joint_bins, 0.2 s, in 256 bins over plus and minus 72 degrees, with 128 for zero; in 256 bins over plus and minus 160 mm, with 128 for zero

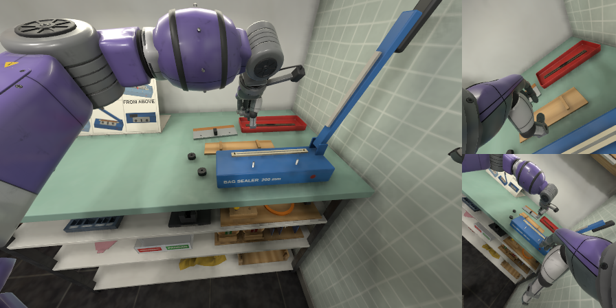R joints 64 145 13 132 -20 49 173, 338 -152 262, 0 0 -100, 80 60 0, 96, tips 15 -12 123, 21 106 124, 4 106 125, -13 107 122. L joints 148 31 -101 89 70 -87 84, 645 142 117, -1 1 -100, -89 -46 0, 15, tips 18 -26 107, 18 -68 108, 6 -44 74, -10 -40 65. Torso joints 240. Base. Head 22 37. Camera 215 32 335, 74 30 -61, 37 -93 0

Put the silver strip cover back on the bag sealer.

128 128 128 128 128 128 128 255 128 128 128 128 128 128 128 128 128 128 128 128 127 134 127 120 127 133 119 40 128 128 128 128 128 128 128 128 128 128 128 129 128 128 128 128 128 128
